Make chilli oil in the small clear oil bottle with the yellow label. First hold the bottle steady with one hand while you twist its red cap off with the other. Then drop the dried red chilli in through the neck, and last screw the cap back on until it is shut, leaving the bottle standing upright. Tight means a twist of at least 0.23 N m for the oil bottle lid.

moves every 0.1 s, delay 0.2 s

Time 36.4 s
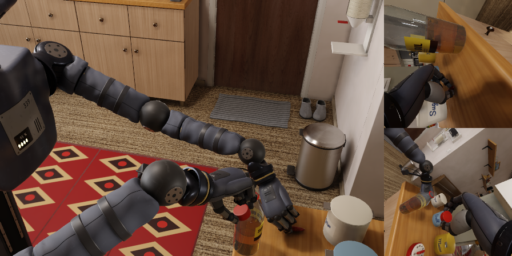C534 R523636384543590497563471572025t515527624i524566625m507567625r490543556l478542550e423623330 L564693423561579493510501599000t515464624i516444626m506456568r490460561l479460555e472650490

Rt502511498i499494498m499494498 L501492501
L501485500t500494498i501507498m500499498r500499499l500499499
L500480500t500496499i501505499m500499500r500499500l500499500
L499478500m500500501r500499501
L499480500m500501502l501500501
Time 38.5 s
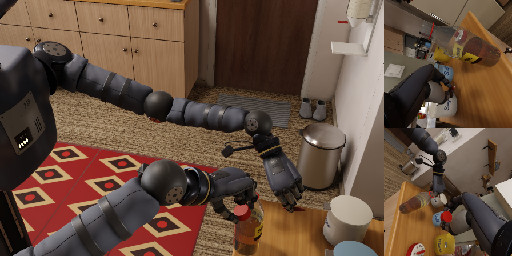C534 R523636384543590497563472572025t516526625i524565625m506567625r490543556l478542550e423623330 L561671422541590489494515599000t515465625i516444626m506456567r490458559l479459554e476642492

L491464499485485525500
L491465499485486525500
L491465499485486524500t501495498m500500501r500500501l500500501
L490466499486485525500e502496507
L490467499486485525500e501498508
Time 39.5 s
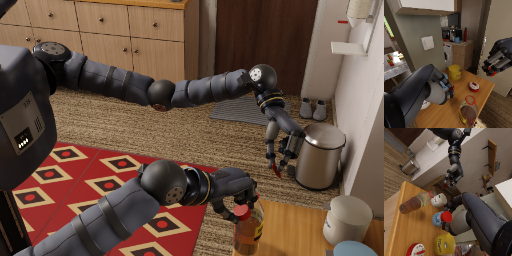C534 R523636384543590497563472572025t515526624i524565625m506567625r490543556l478542550e423623330 L547634419473577442425521563000t516464624i516444626m506456568r490458560l479459555e479635496

L483504488498499522500
L486507491500500516500
L492507494500501510500
L496506498
L499502500500500501500
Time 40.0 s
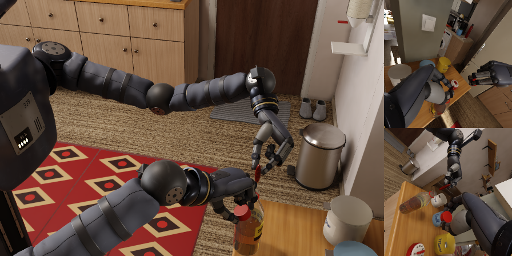C534 R523636384543590497564472572025t515526624i524565625m506567625r490543556l478542550e423623330 L537632413448556435418490556000t516464624i516444626m506456568r490458560l479459555e478637492

hold
hold
hold
L500501499
L500503499
L500507499
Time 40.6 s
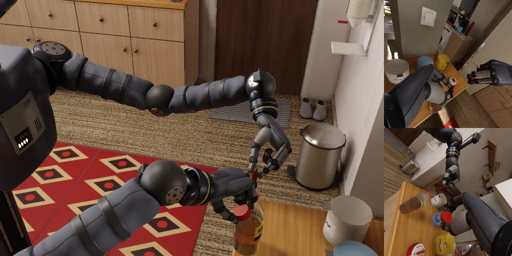C534 R523636384543590497563472572025t515526624i524565625m506567625r490543556l478542550e423623330 L536634412446553435419486557000t516464624i516444626m506456568r490458560l479459555e478637492

L501510499
L501513499
L500514500
L500513500
L500510500t500497500i500504499
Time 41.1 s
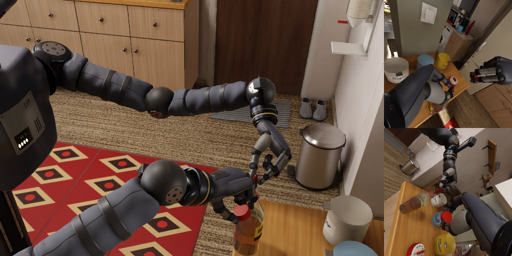C534 R523636384543590497563472572025t515526624i524565625m506567625r490543556l478542550e423623330 L536639411446553435419486557000t516464624i516444626m506456568r490458560l479459555e477639492

L500507500t500499500i500501500
L500504500t500501500i500499500
L500502500t500502500i500498500
Lt500503500i500497500
Lt500504500i499496500
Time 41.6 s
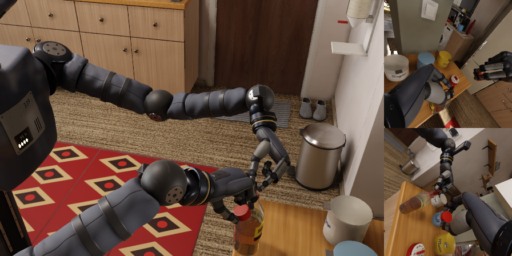C534 R523636384543590497563472572025t515526624i524565625m506567625r490543556l478542550e423623330 L537643411446553435419486557001t515466624i516443626m506456568r490458560l479459555e476641492

Lt500509500i499489499m500500502r500500502l500500502
Lt500506500l500502503
Lm500499503
Lt500501500i500498500m500500502r499500502l500501502
Lm500500502l500500502
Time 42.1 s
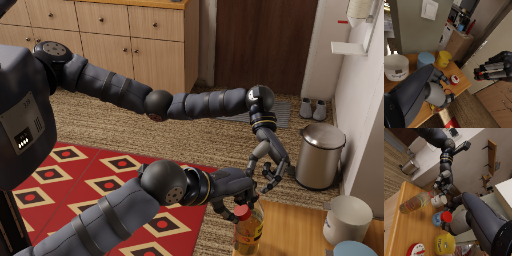C534 R523636384543590497563472572025t515526624i524565625m506567625r490543556l478542550e423623330 L537643411446553435419486557015t515474624i515432625m506456570r490458562l478461557e476641492

Lm500500502r500500502
Lm500500502
L500498501m500500502r500501501
L501495502t500502500i500499500r500501501
L503497506497499501500t500510500i500491500
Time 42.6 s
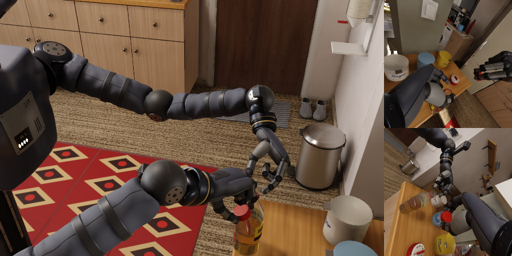C534 R523636384543590497563472572025t515526624i524565625m506567625r490543556l478542550e423623330 L537643411446554435419486557016t515475624i515431625m506456573r490458565l478461559e476641492

L505503510494498501500t500518500i500482500r500501501
L506516516490496502500t500524500i500477500
L507527520485493504500t500522500i500480500
L507541524480491506500t500516499i500486499
L505549524477490506500
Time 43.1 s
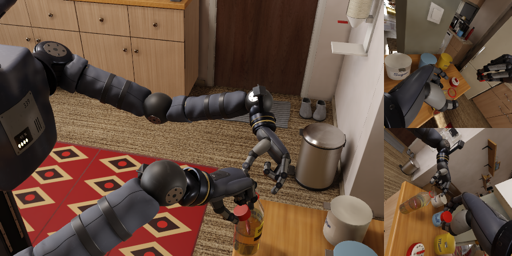C534 R523636384543590497563471572025t515526624i524565625m506567625r490543556l478542550e423623330 L539646416448544427417491554049t515496625i515409626m506456574r490460566l478461559e475645494

L504548521479491505500
L503538516483493504500t500501500
L502524510489495503500
L501514505494498502500
L500505502
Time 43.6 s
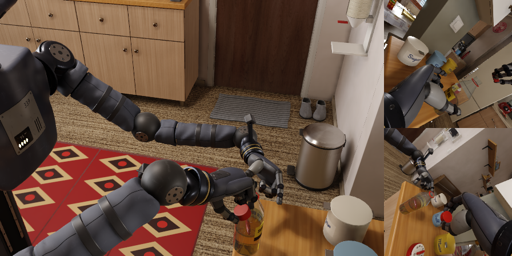C534 R523636384543590497564472572025t515526624i524565625m506567625r490543556l478542550e423623330 L542667427458510410409500542065t515508624i515399625m506456574r490460566l478461559e464665497

L500501500500500500500
L500499500
hold
hold
hold
